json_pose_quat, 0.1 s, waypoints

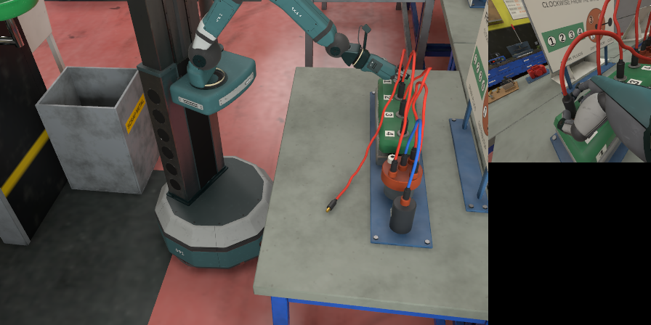R 677 242 118, 40 72 -56, 87 -50 -3, 4, tips 20 33 106, 22 58 107, 7 46 62. Base. Camera 1135 -1141 1029, -48 57 -67, 81 58 -8
{"arm": {"position": [0.677, 0.242, 0.118], "rotation": [0.245, -0.769, -0.436, -0.398], "gripper": 0.004, "thumb": [0.020, 0.033, 0.106], "index": [0.022, 0.058, 0.107], "middle": [0.007, 0.046, 0.062]}, "base": [0.000, 0.000, 0.000]}

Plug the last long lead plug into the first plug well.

{"arm": {"position": [0.675, 0.243, 0.104], "rotation": [0.244, -0.771, -0.435, -0.396], "gripper": 0.000, "thumb": [0.020, 0.049, 0.097], "index": [0.022, 0.041, 0.095]}}
